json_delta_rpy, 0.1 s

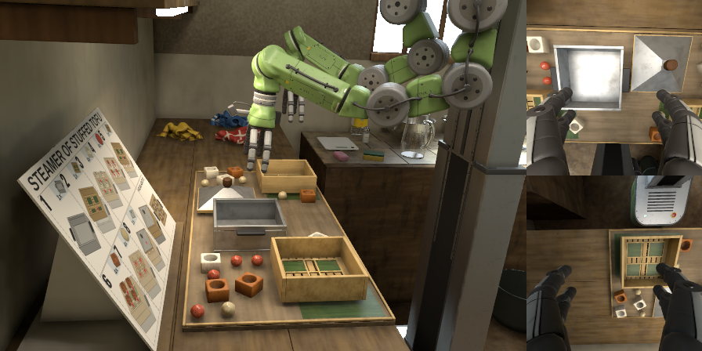R 351 -412 1016, -1 1 -100, -1 100 1, 121, tips 18 -69 147, 18 68 147, -18 68 147, -18 -68 147. L 521 4 986, 12 0 -99, 0 -100 0, 120, tips 18 68 147, 18 -68 147, -18 -68 147, -18 68 147. Base. Camera 643 1201 1369, -11 -93 -34, -99 11 4

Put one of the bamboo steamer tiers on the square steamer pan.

{"right": {"position": {"x": 3.1, "y": 2.0, "z": -2.4}, "rotation": {"roll": 0.1, "pitch": 0.1, "yaw": 2.3}, "grip": 0.84, "thumb": {"thumb_x": 0.0, "thumb_y": -11.8, "thumb_z": -2.9}, "index": {"index_x": 0.0, "index_y": 19.6, "index_z": -3.9}, "middle": {"middle_x": 0.0, "middle_y": 19.6, "middle_z": -3.9}, "ring": {"ring_x": 0.0, "ring_y": -19.6, "ring_z": -3.9}}, "left": {"position": {"x": -3.8, "y": 15.2, "z": -11.8}, "rotation": {"roll": 0.4, "pitch": -3.0, "yaw": 0.0}, "grip": 0.84, "thumb": {"thumb_x": 0.0, "thumb_y": 12.4, "thumb_z": -2.8}, "index": {"index_x": 0.0, "index_y": -19.2, "index_z": -3.9}, "middle": {"middle_x": 0.0, "middle_y": -19.2, "middle_z": -3.9}, "ring": {"ring_x": 0.0, "ring_y": 19.2, "ring_z": -3.9}}}
